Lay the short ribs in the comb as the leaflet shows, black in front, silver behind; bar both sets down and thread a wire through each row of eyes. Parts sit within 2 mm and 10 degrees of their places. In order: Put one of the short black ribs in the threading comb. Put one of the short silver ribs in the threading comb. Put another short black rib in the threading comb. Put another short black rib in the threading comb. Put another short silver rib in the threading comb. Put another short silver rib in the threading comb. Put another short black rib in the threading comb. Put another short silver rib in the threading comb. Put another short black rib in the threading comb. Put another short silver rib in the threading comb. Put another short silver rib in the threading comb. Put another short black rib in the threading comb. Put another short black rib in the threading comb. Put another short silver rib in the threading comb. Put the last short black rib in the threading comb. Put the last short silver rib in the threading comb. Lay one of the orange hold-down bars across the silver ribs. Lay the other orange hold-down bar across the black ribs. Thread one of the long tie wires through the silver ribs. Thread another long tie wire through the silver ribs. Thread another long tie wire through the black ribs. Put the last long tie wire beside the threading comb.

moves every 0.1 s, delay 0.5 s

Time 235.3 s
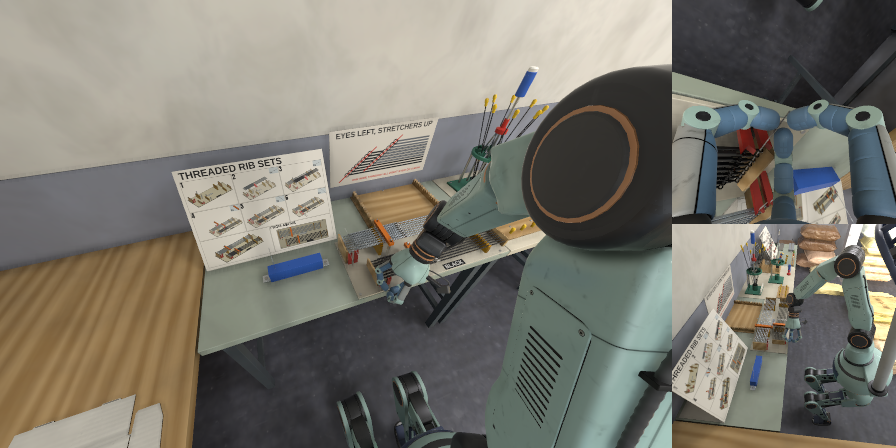C545 R535641324462591485415459468009t500487633i511506633m489506632e548517279 E482545

R495501514
R495500514
R496500510
R498500506
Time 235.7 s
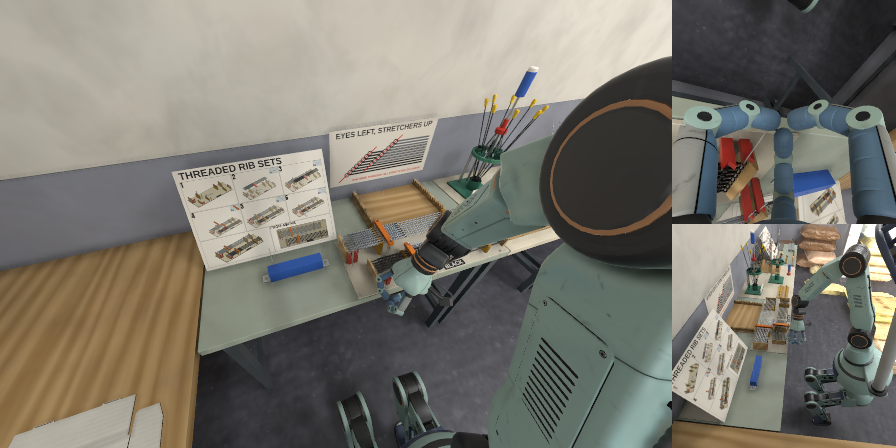C545 R534641318462591487413460471009t500488633i511506633m489506632e547515274 E482545

hold
R500500501
hold
hold
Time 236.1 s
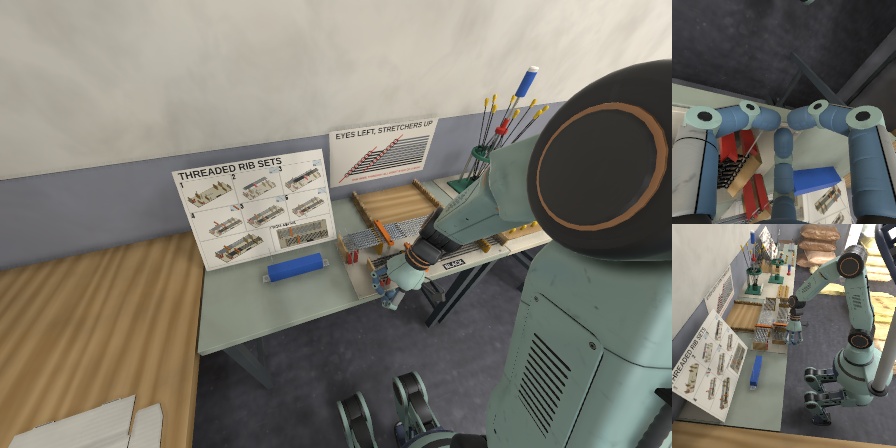C545 R532641323462592487413460471009t500488633i511506633m489506632e547516277 E482545

hold
hold
R503487490t500497500i502502500m498502500
R505475482499501500500t500495500i504503500m496503500
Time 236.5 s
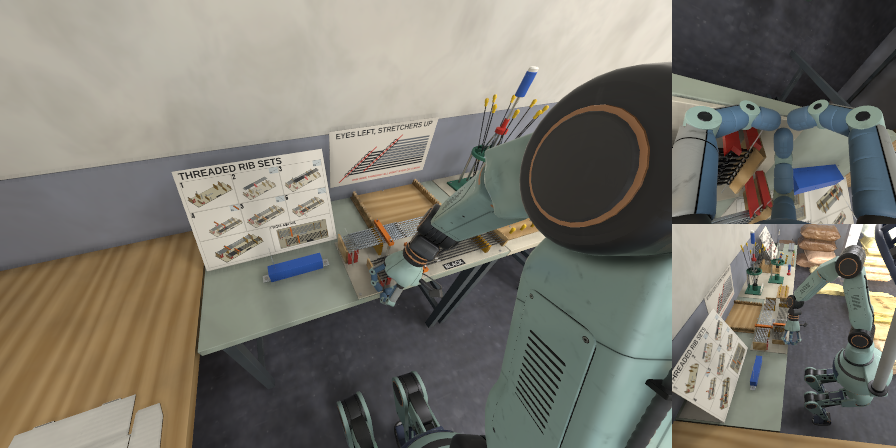C545 R531641324462591487413460471009t500488633i511506633m489506632e547517278 E482545

R498468486494505502500
R487469497488508505500
R477474508483512508500
R470480515479515510500
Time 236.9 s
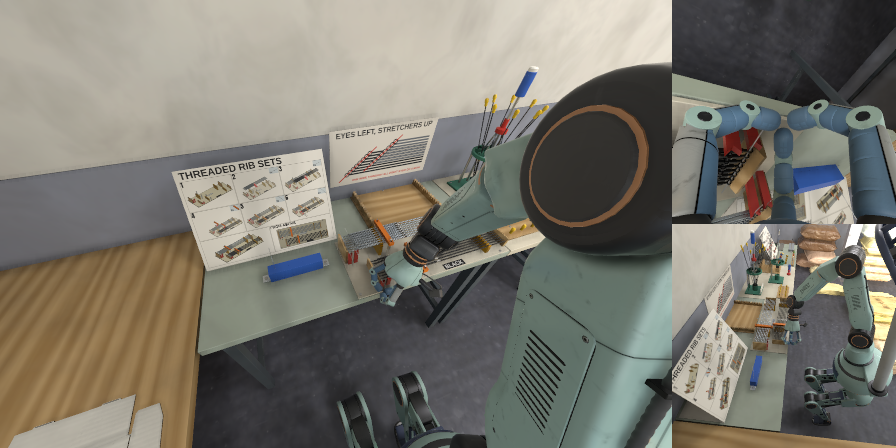C545 R531642324462591488413460471009t500488633i511506633m489506632e547517278 E482545

R466482518477516511500
R466483519477517511500
R466483518478517511500
R466483517478517511500
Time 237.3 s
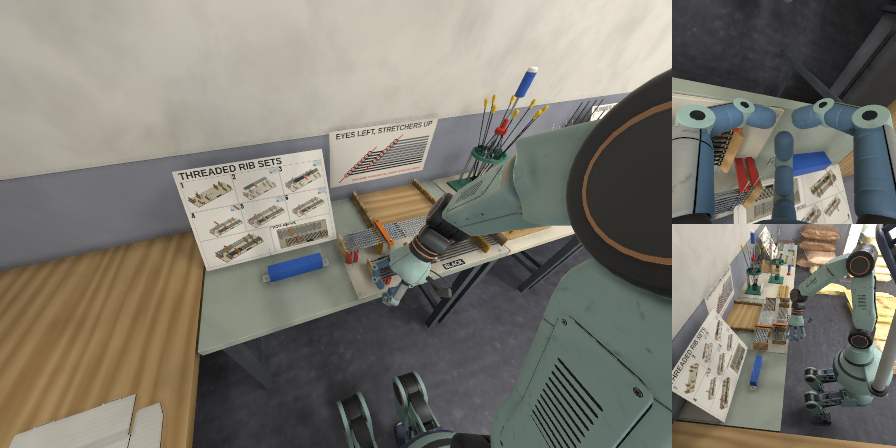C545 R529629319458589483413455481018t500483633i514508633m485508632e546513269 E482545

R466482518478517511500
R467483517478517512500
R466485516478517512500
R464489515478518511500
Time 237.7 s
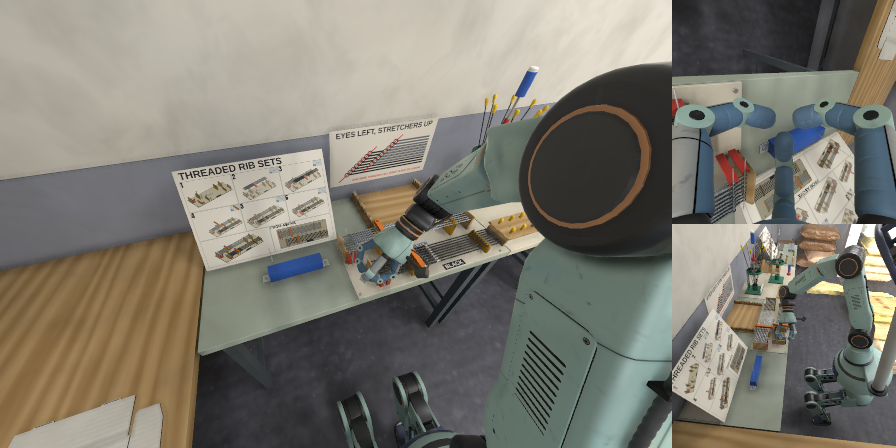C545 R516620326440574469420443518018t500483633i515509633m485509632e546517280 E482545

R463495513478517511500
R461501511478517512500
R459506509478518511500
R459509508478518510500
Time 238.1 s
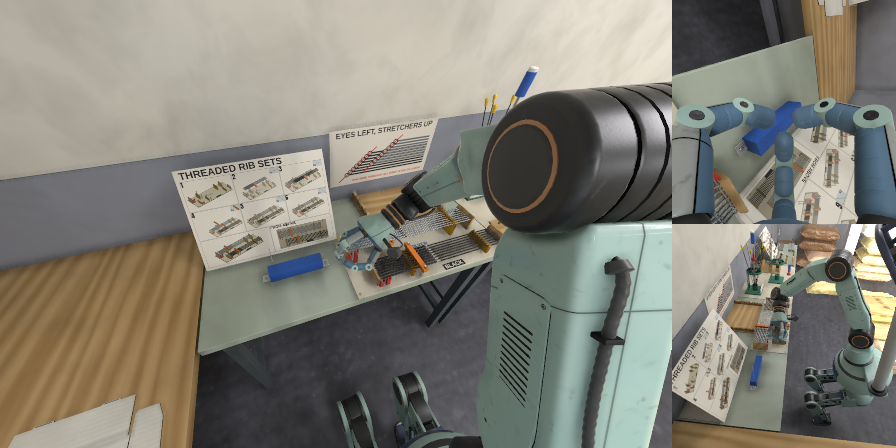C545 R501612333422553466438443554018t500483633i515509633m485509632e546523289 E482545

R458510507478518511500
R459511507478517511500
R463512505480516509500
R471512503483513507500
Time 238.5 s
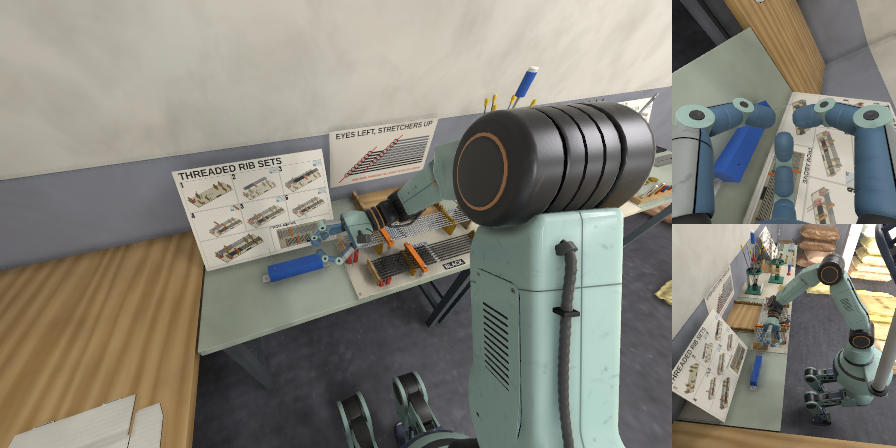C545 R484608339408529473463458583018t500483633i515509633m485509632e543528295 E482545

R483508501490508505500
hold
hold
hold
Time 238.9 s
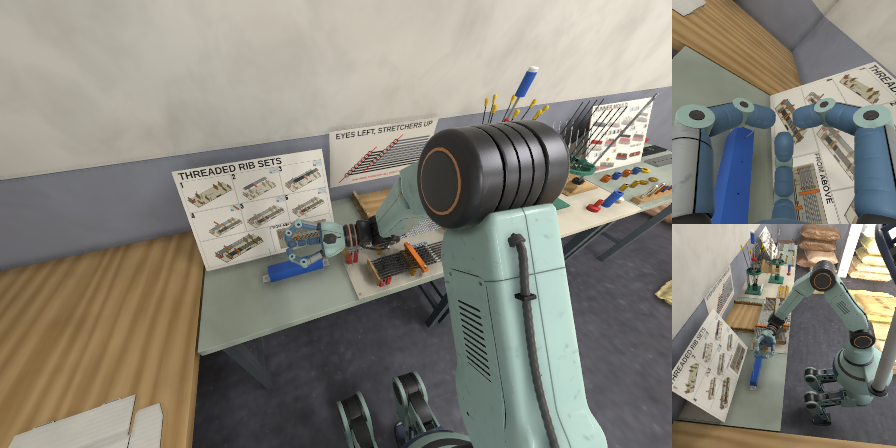C545 R466611342401508491490484598018t500483633i515509633m485509632e537534301 E482545

R496504500
R493508500
R491509500
R492508500
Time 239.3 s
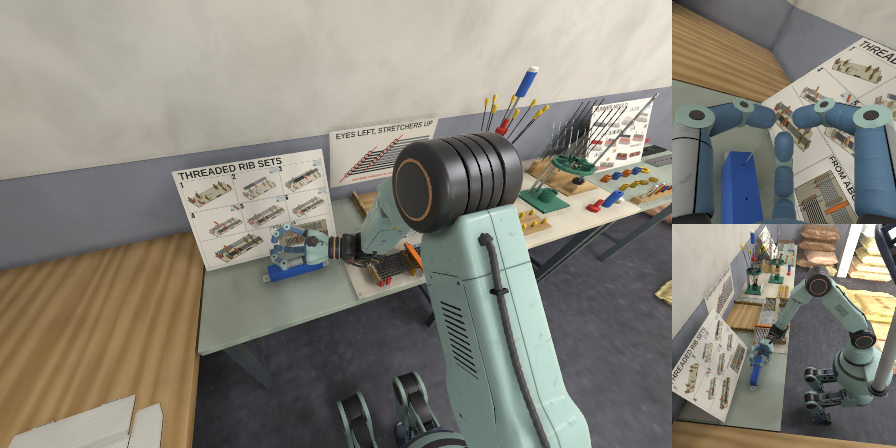C545 R458614344400500503503500600018t500483633i515509633m485509632e532537303 E482545

R495505500
hold
hold
hold
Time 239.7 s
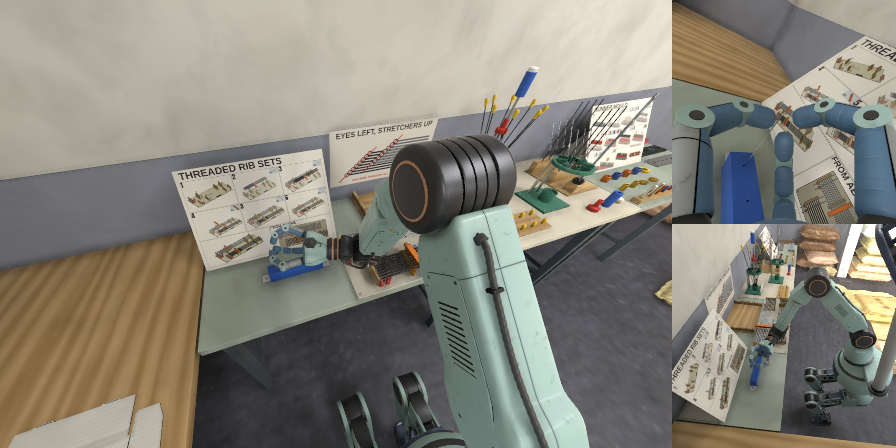C545 R457616344400500503503500600018t500483633i515509633m485509632e531538304 E482545

Rt500506500i496497500m504498500
hold
Ri496497500m504498500
Rt500505500i495497500m504497500
Rt500504500i495498500m504497500
Rt500505500i495498500m504498500
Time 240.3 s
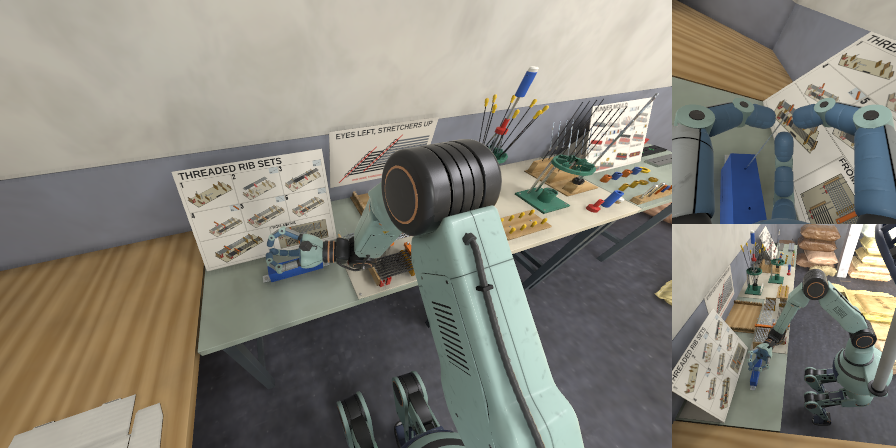C545 R455618344400500503503500600018t500483633i515509633m485509632e529540305 E482545

Rt500505500i495497500m504498500
Rt500499500m504498500
R500500500t500501499i499499499m503498500
Rt500503497i496498496m503498497
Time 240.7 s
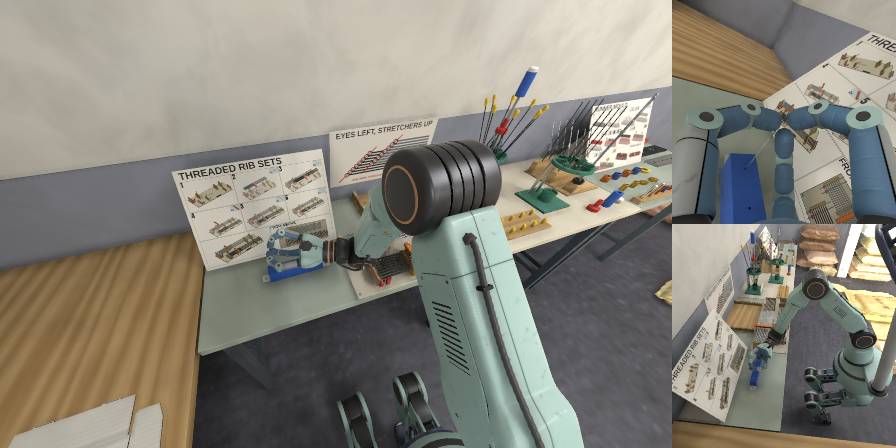C545 R455618344400500503503500600008t500489633i511506633m489506632e529540305 E482545

Rt500506497i495497495m504498496
hold
R501499500
R502498499
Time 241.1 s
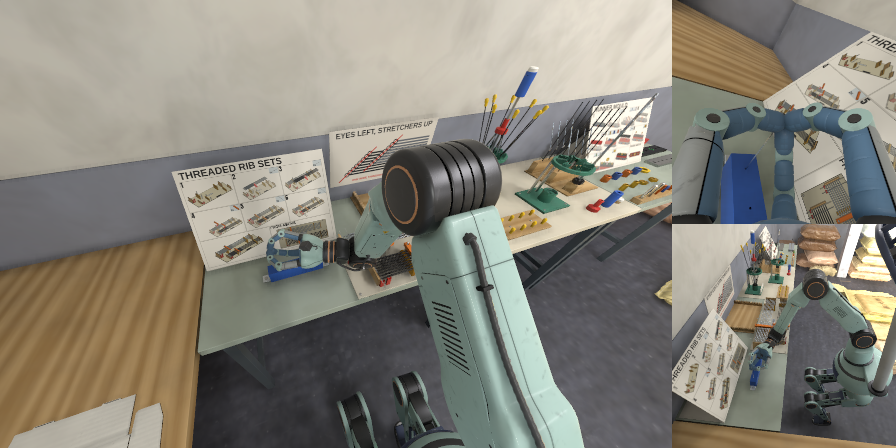C545 R455618344400500503503500600000t500492634i506504634m492505634e529540305 E482545

R502494498
R501489499
R501486500
R500485500
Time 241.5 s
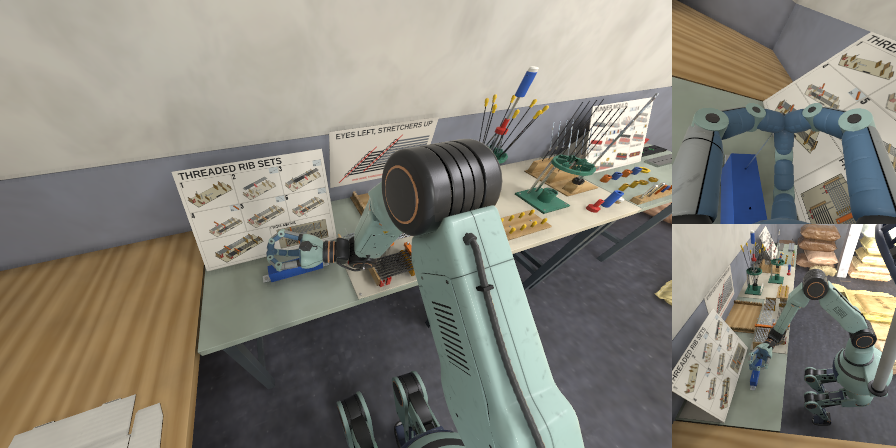C545 R455618344400500503503500600000t500493633i506504633m493504633e529540305 E482545

R500484500
R500481500
R500485500
R500493500
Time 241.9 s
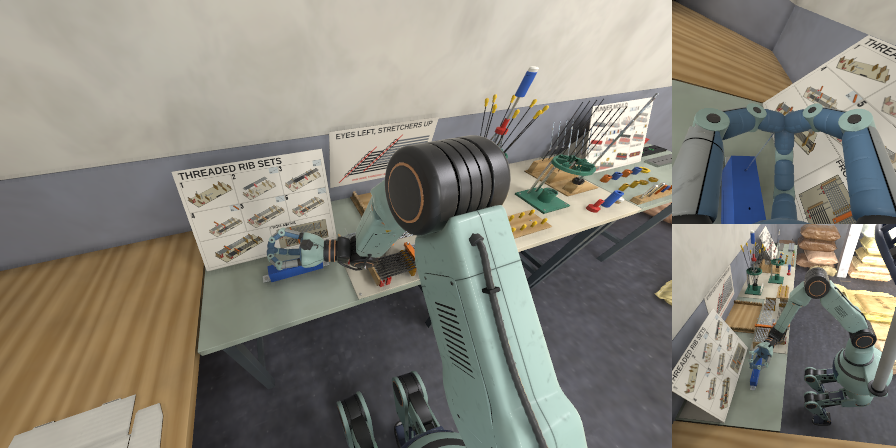C545 R455615343400500503503500600000t500493633i506505633m493504633e530538304 E482545

hold
hold
R510499497509494497500
R521498493518487493500
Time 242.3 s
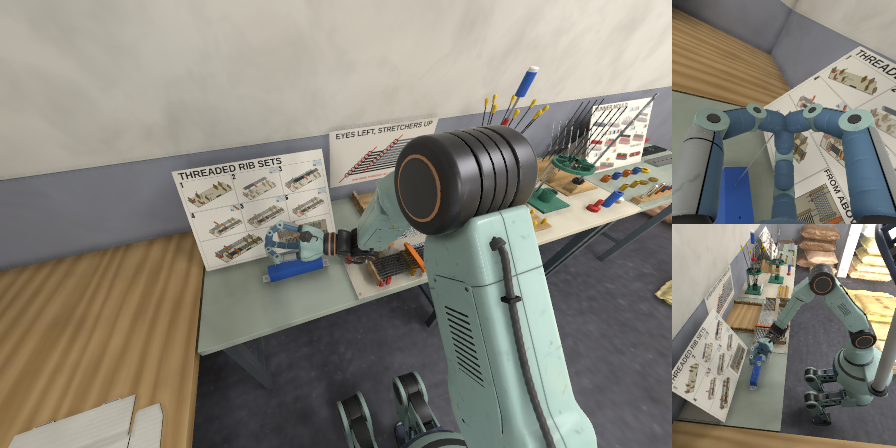C545 R455608343400500503503500600000t500493633i506505633m493504633e532533299 E482545

R525497491521483491500
R525498491522483491500
R524498491522483491500
R524497491521483491500
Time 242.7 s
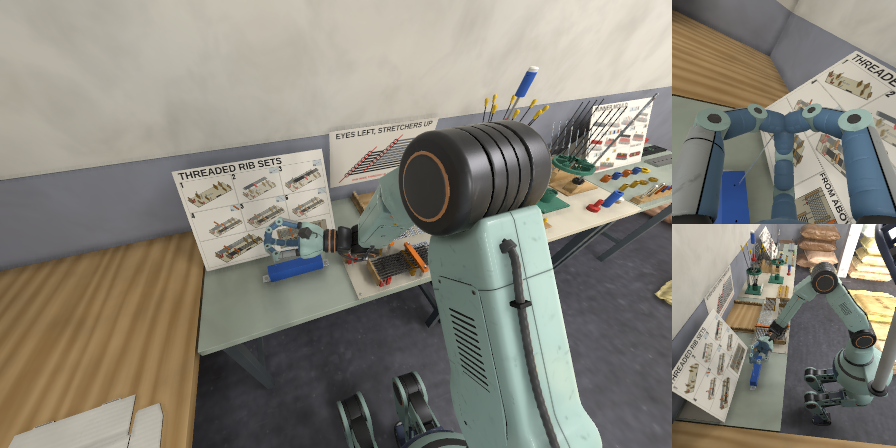C545 R455606343400500503503500600000t500494633i506504633m493504632e532532298 E482545

R524497491521483491500
R524498491521483491500
R524499491522482491500
R524501491522483491500
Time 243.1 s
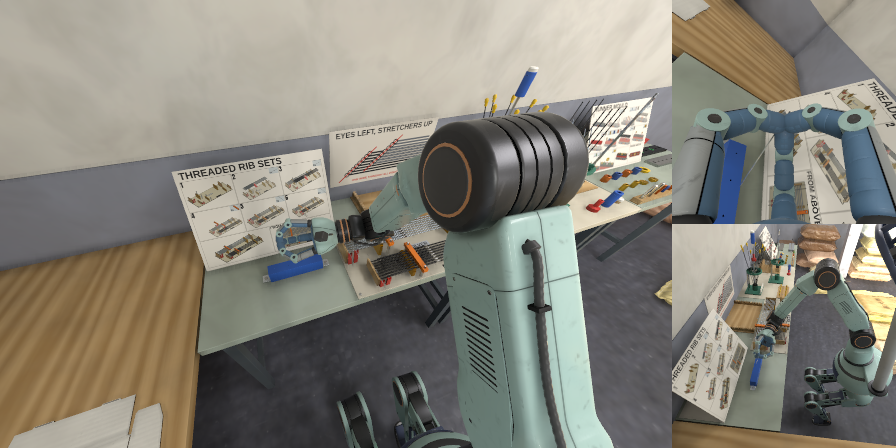C545 R465606339402514484481472594000t500494633i506504633m493504632e537529296 E482545

R528504492522483490500
R531507493522483490500
R532510494521483491500
R533511495521483491500
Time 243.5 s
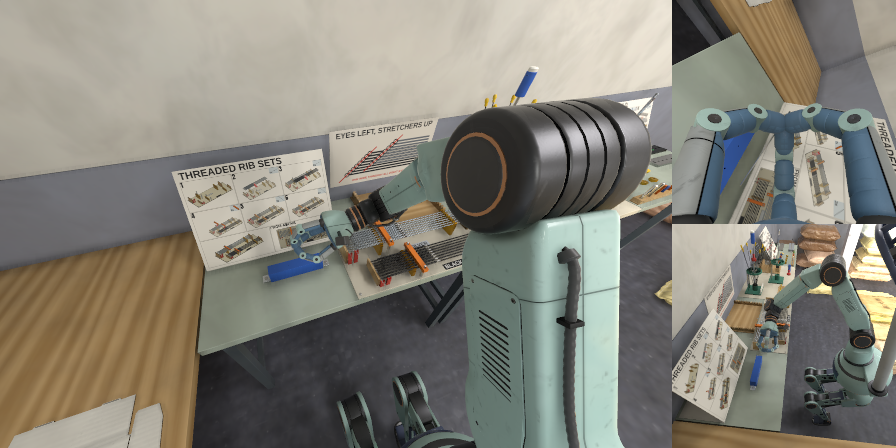C545 R476605335411534469455449573000t500494633i506504633m493504632e540525291 E482545

R533512495521483491500
R533513494522483490500
R533513494522483490500
R532512494522483490500
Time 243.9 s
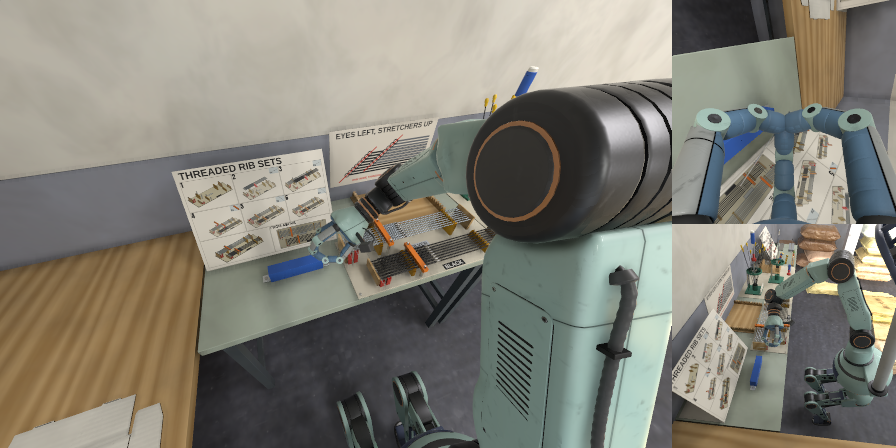C545 R488608331426557463432438540000t500494633i506504633m493504632e542521285 E482545

R532513494522483490500
R531512494520484491500
R519507497513490494500
R507502499
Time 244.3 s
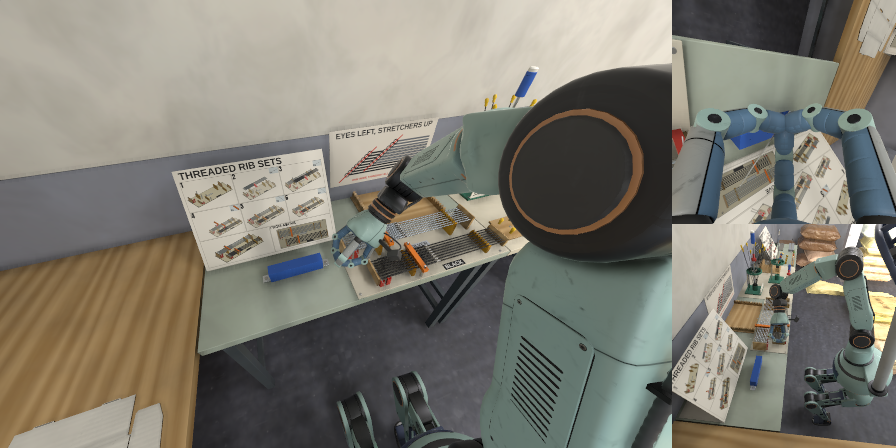C545 R503614329444576469419441502000t500494633i506504633m493504632e543517277 E482545

hold
hold
R488513498502502492500
R476526497504505484500
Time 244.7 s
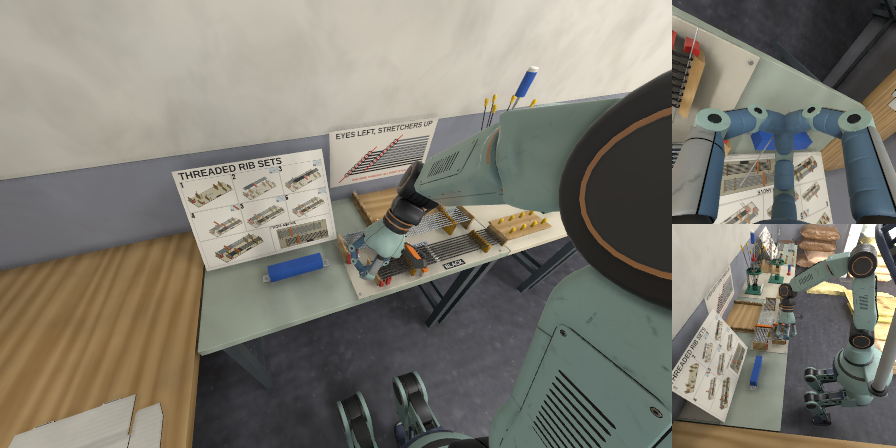C545 R517619327460590483416457466000t500494633i506504633m493504632e545512267 E482545

R470530496506506481500
R472529497506505482500
R478527497505504486500
R485524498504503490500
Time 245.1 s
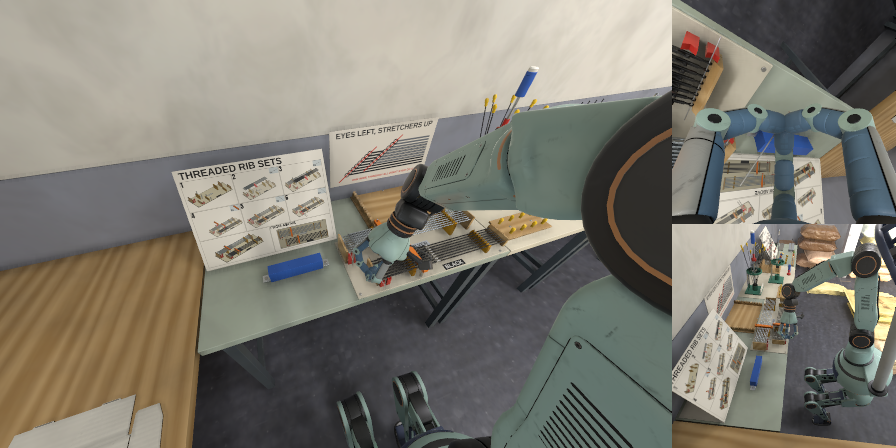C545 R519620326463592486417461461000t500494633i506504633m493504632e545512265 E482545

R492521499503502494500
R496519499502502496500
R497518499501502497500
R497517499501501498500
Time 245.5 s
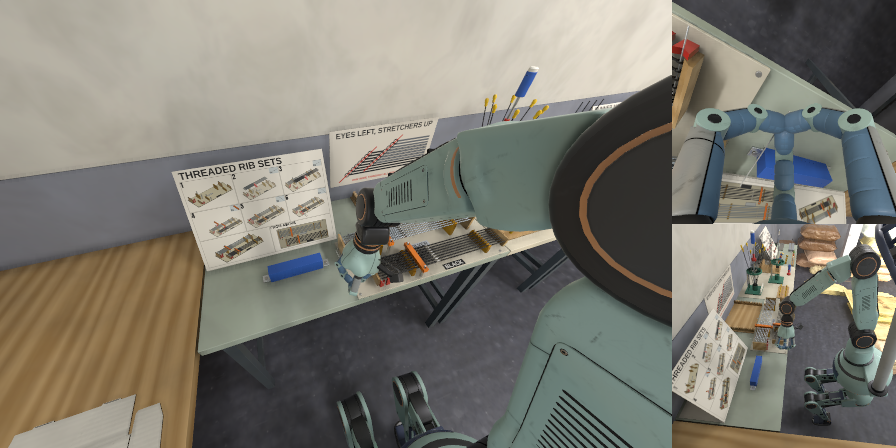C545 R509632326487599494407486466000t500494633i506504633m493504632e541513268 E482545

R499511499
hold
R500500500
hold
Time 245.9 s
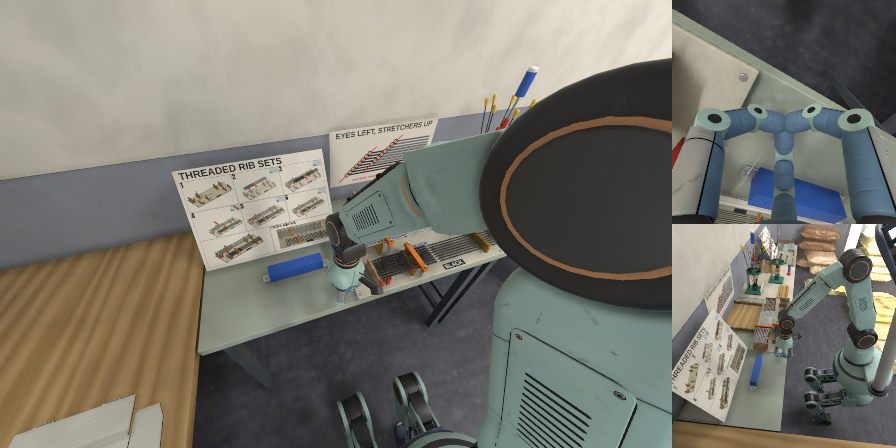C545 R505642325498600499405498469000t500494633i506504633m493504632e536516274 E482545

hold
R501502500
R501505500
R500506500
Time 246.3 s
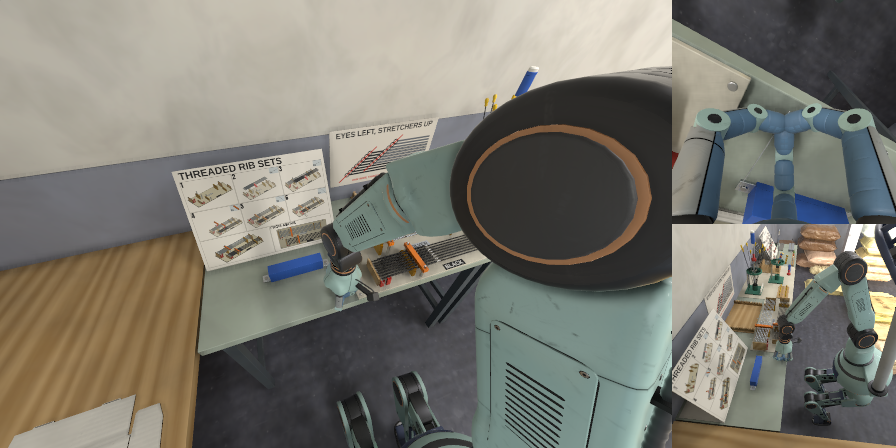C545 R504646325500600500405500469000t500494633i506504633m493504632e534518277 E482545

R500505500
R500500500
hold
hold
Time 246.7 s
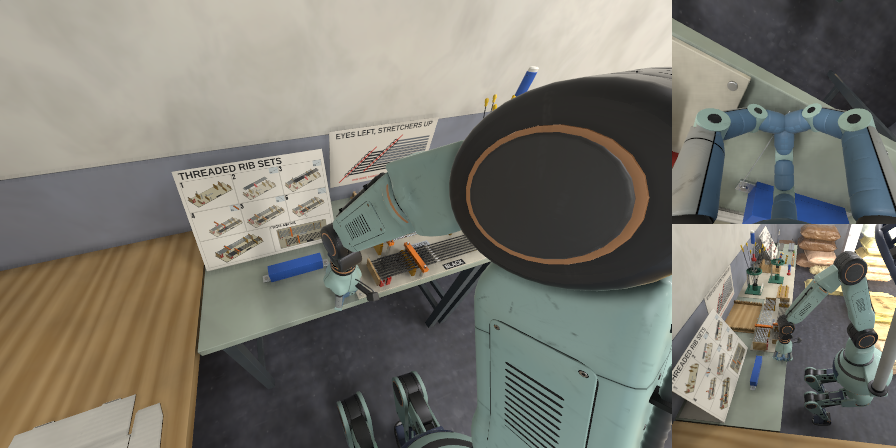C545 R504647325500600500405500469000t500494633i506504633m493504632e534518278 E482545

hold
hold
hold
Ri496497497
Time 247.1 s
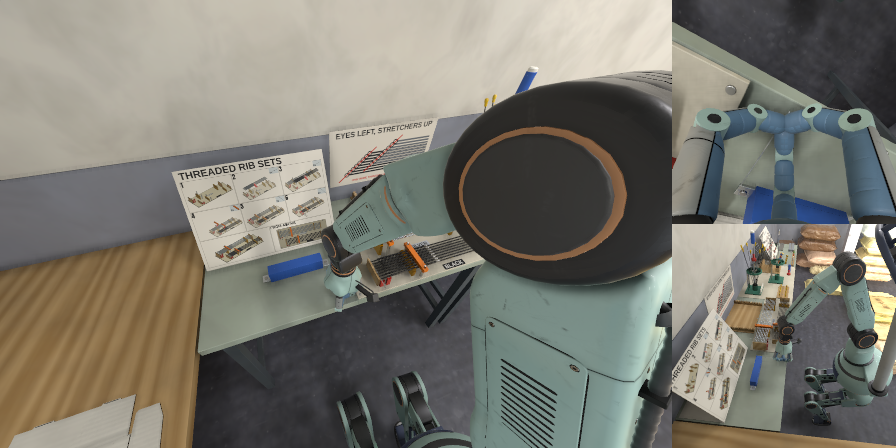C545 R504648325500600500405500469000t500494632i506504633m493504632e534519278 E482545

Rt500500499i499499498m501499499
Rt500495500i504501499m497501500
Rt500491500i507504500m494503500
Rt500491501i507504500m494504501
hold
Rt500498500
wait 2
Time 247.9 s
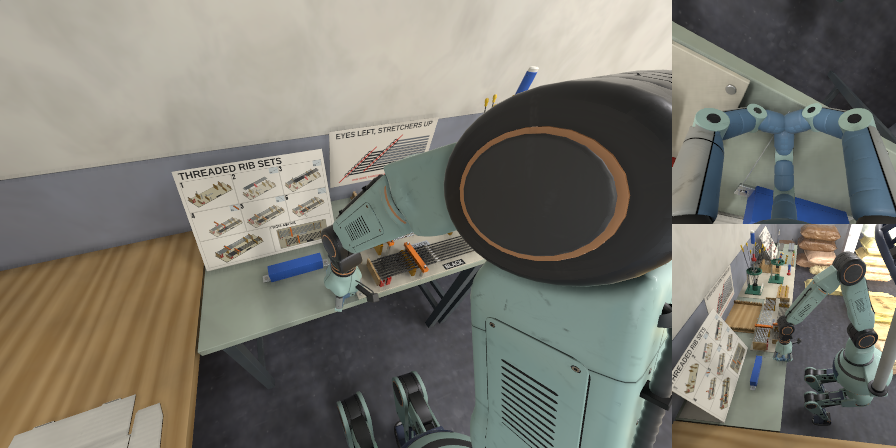C545 R504648325500600500405500469000t500493632i507504632m493504632e534519278 E482545

hold
hold
hold
R500501500m499500500
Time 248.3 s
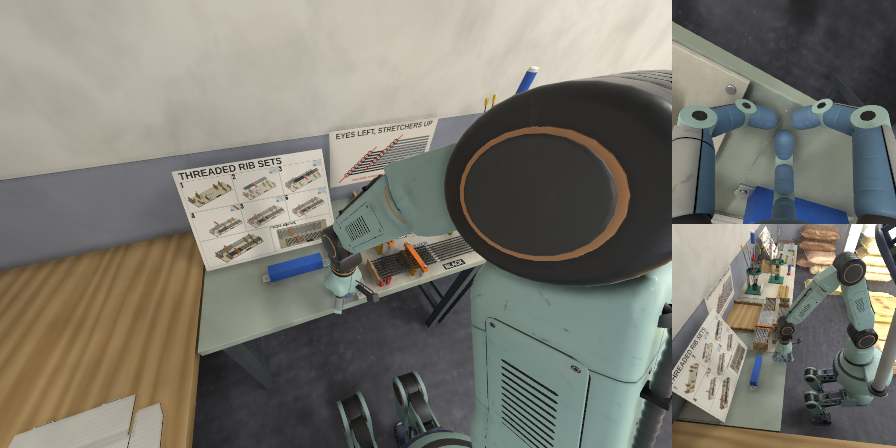C545 R504648325500600500405500469014t500485632i513508632m487508632e534519278 E482545

hold
R500501500
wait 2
Rt500505500i496498500m504498500
hold
Ri496498500
Rt500504500i496498500m504498500
Rt500504501i496498501m504498501
Rt500504501i496498501m504498501
Ri496497500m504497500
Rt500501499i499499499m501499499
Rt500503497i496497496m504497496
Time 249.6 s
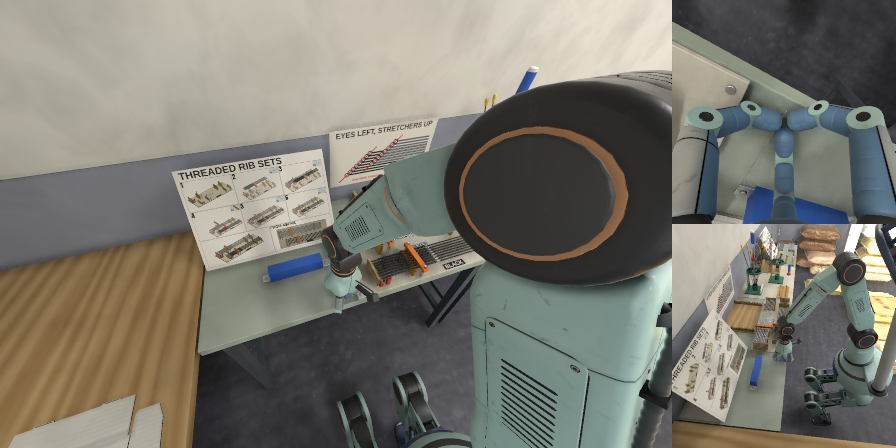C545 R504648325500600500405500469007t500489632i510506632m490506632e534519278 E482545

hold
R500500500t500504497i495497496m505497496
R500500500t500504498
hold
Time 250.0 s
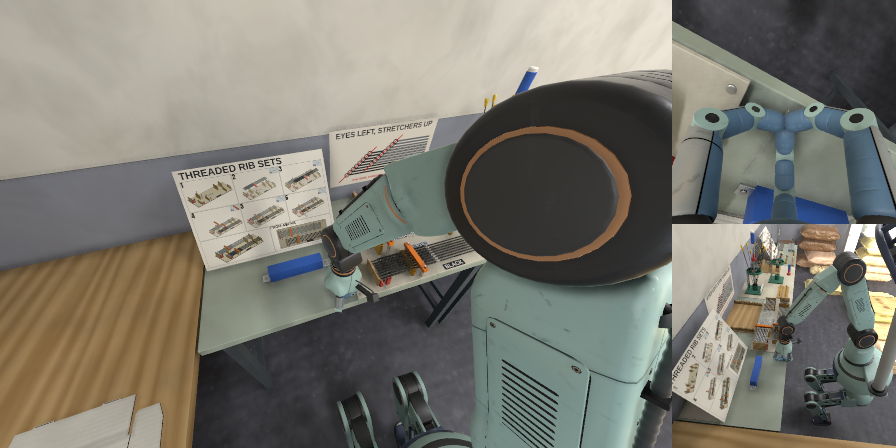C545 R504648325500600500405500469001t500492633i507505634m493505634e534519278 E482545

hold
R500498500
R500495500
R500492500
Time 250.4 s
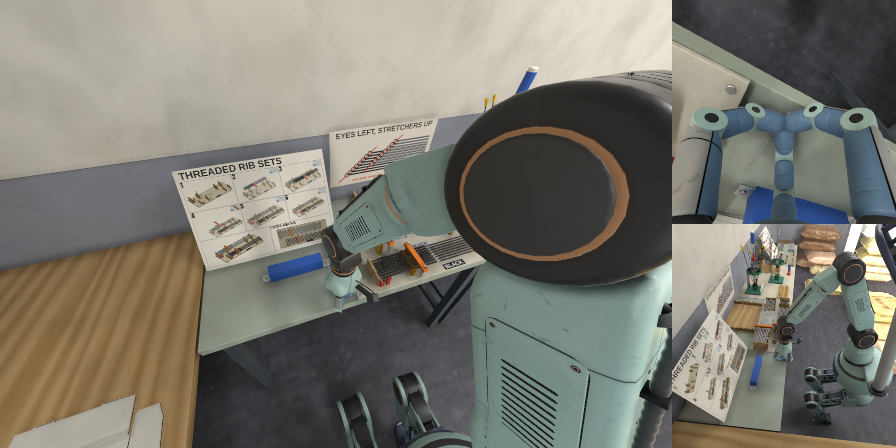C545 R504648325500600500405500469000t500492632i507504632m493504632e534519278 E482545

R500491500
R500487500
R500484500
R500489500
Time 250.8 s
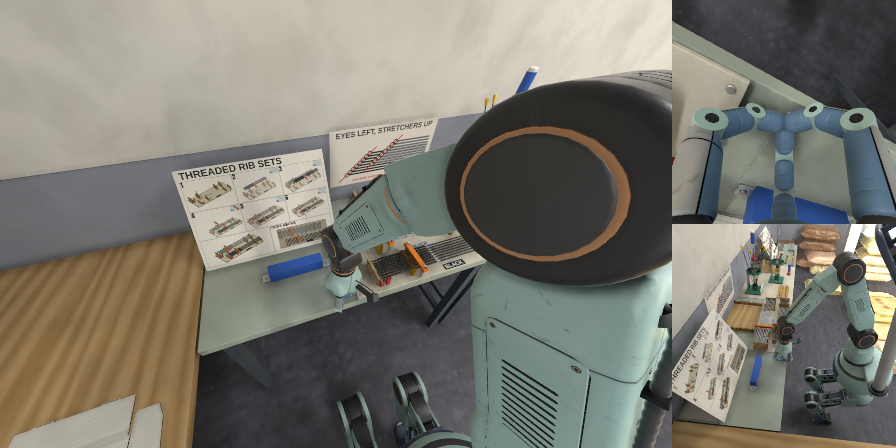C545 R504648325500600500405500469000t500493633i507504633m493504633e534518278 E482545

hold
R499500501
hold
R501498500
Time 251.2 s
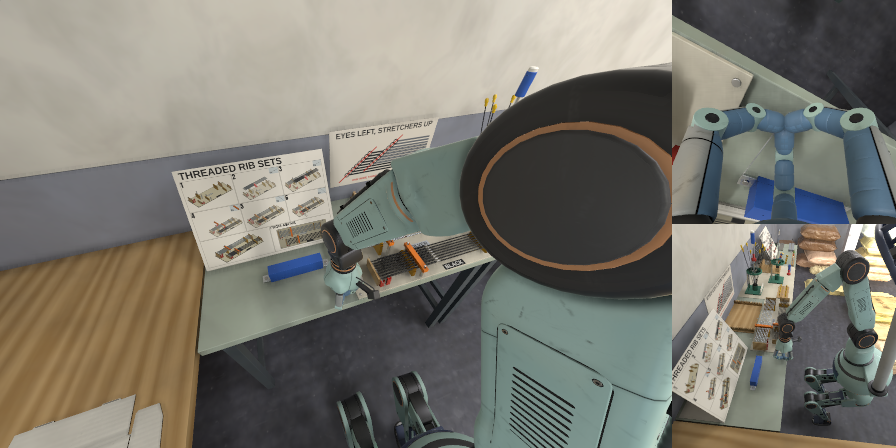C545 R504643325500600500405500469000t500493633i507504633m493504633e535517275 E482545

R504488498
R510479495499500502500
R525483489499500507500
R540493483498499511500
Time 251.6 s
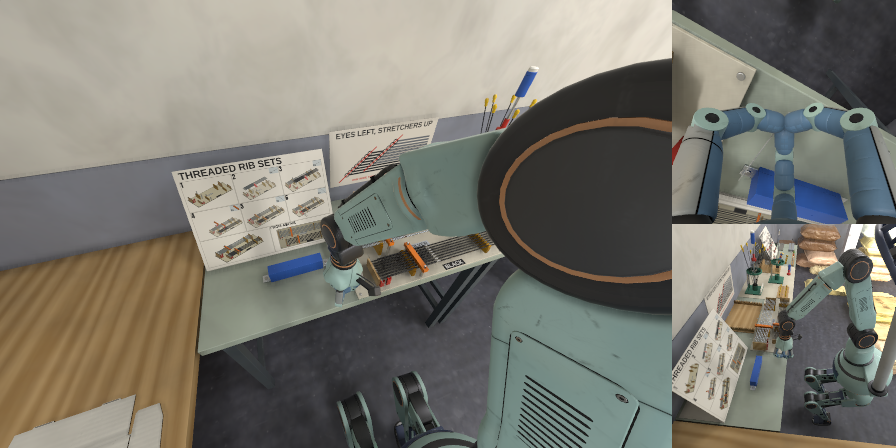C545 R504641325500600500405500469000t500493633i507504633m493504633e536516274 E482545

R546498480498499512500
R547500480497499512500
R548500480497499512500
R548500480498499512500
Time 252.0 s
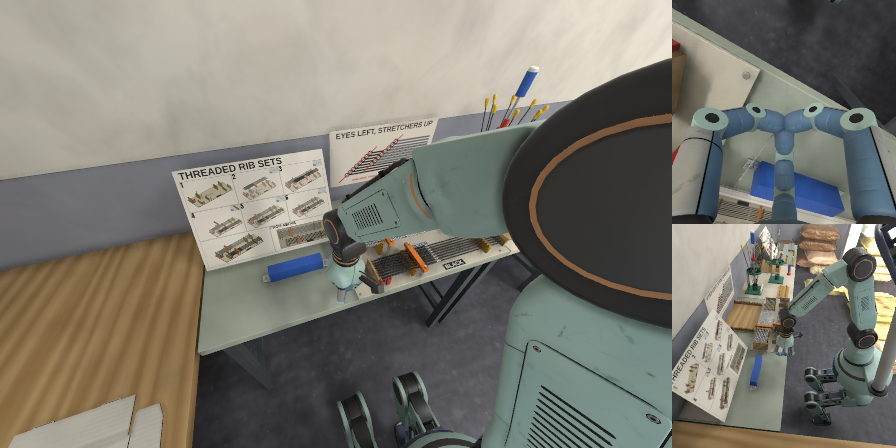C545 R506636324499600500405499469000t500493633i507504633m493504633e539514270 E482545

R547500479498499513500
R543502481497499512500
R529511487498499507500
R514519493
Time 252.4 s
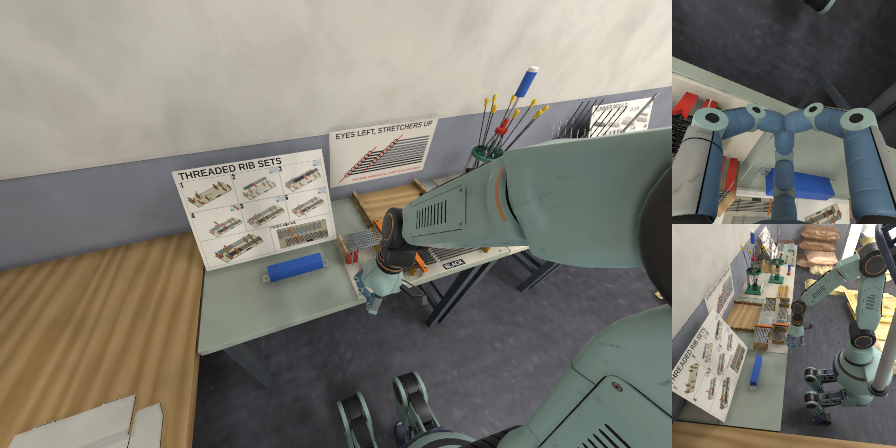C545 R524634316481598497407481469000t500493633i507505633m493504633e545510259 E482545

R504515497499500500500
hold
hold
hold
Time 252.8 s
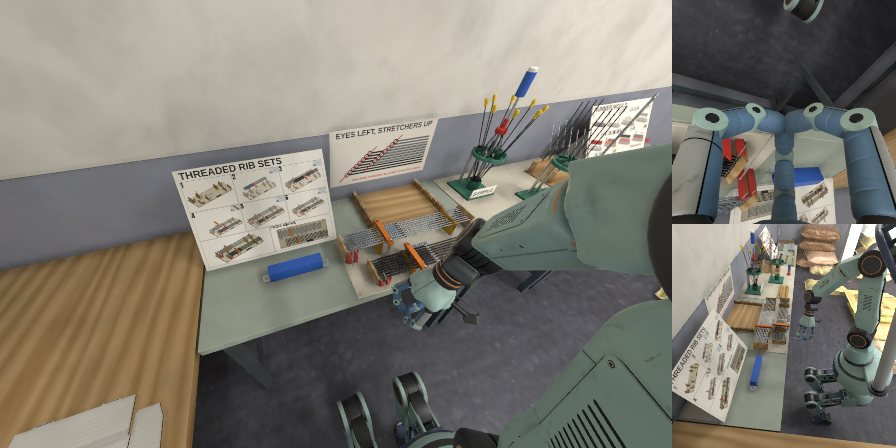C545 R543634307462592494413462469000t500493633i507505633m493504633e545510259 E482545

R500500501501496500500
R500500503502494500500
R498500508498496499500
R496501511494499498500
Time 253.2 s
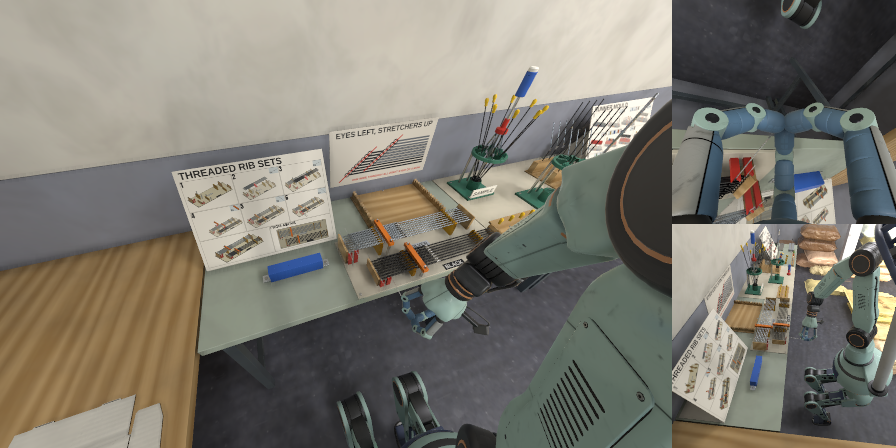C545 R547639305460591493414460469000t500493633i507505633m493504633e547512265 E482545

R496501511494500498500
R497500510495500499500
R497500509
R497500510
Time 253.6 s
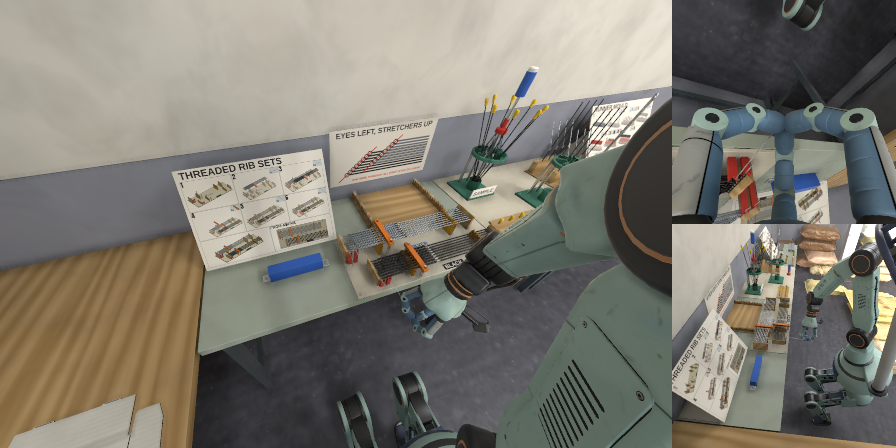C545 R547639306460591493415460465000t500493633i507505633m493504633e547512265 E482545

R497500510
R496500510
R496500509
R497500509
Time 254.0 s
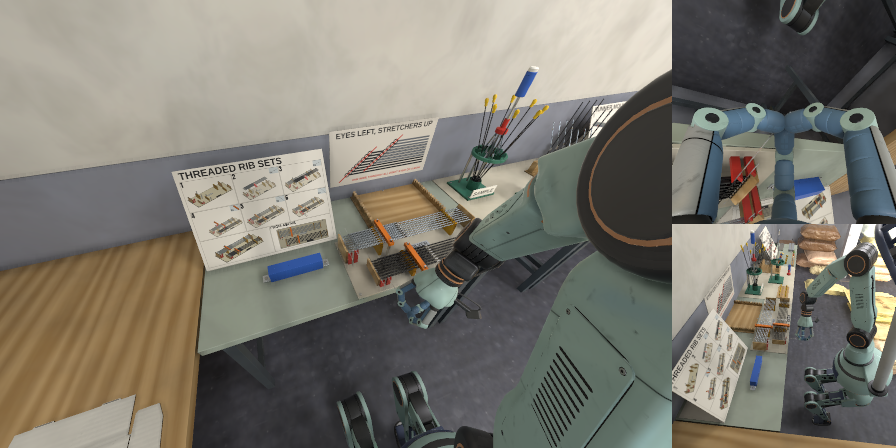C545 R545639310463591485415460467000t500493633i507505633m493504633e548513271 E482545

R498500506
hold
hold
hold
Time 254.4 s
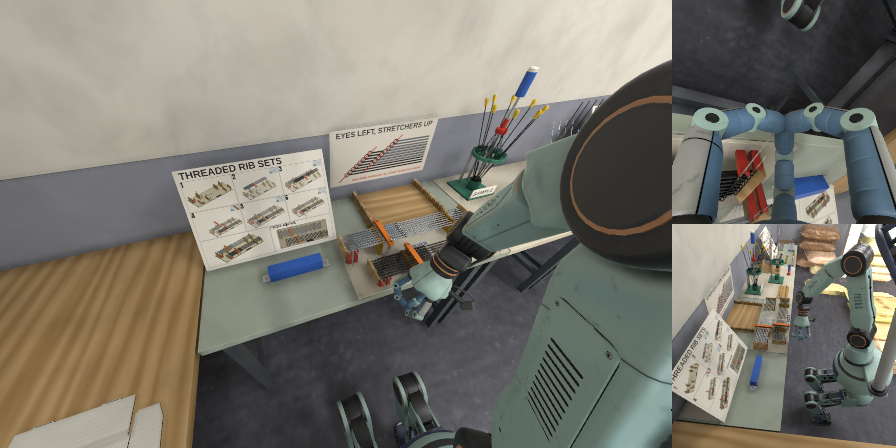C545 R544639314463591484415459467000t500493633i507505633m493504633e549515273 E482545

R500500501
R499500504
R498500505
R498500505
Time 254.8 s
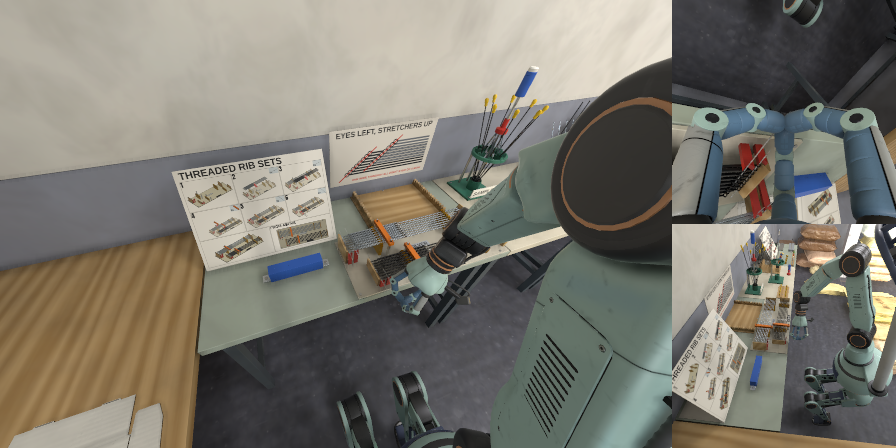C545 R543639317463591484415459467000t500493633i507505633m493504633e549515275 E482545

R499500505
R499500506
R498500506
R498500506
R498500505
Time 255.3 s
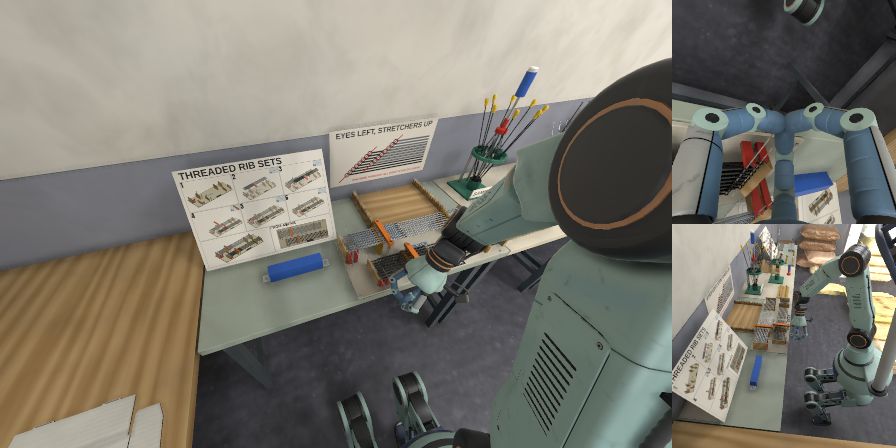C545 R543639318463591484415459467000t500493633i507505633m493504633e549515275 E482545

R498500505
R498500505
R499500506
R499500506
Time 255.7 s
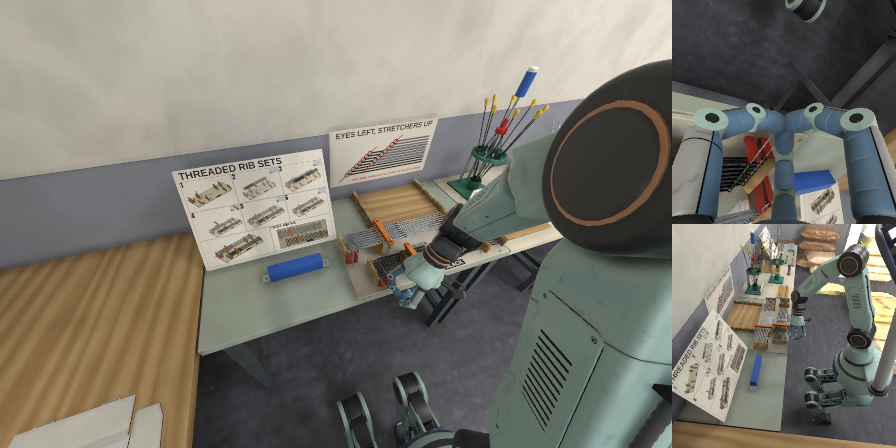C545 R542639321463591484415459467000t500493633i507505633m493504633e549516277 E482545

R498500505
R498500505
R498500505
hold
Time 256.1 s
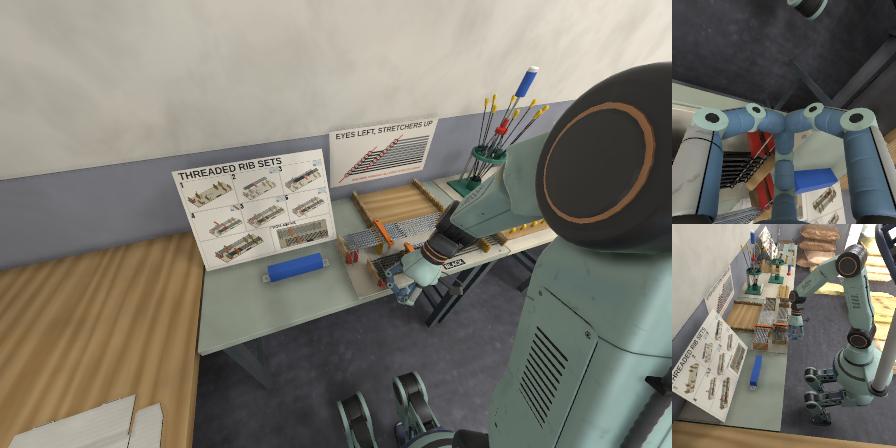C545 R541639323463591484415459467000t500493633i507505633m493504633e549517278 E482545

hold
R500500500
hold
hold
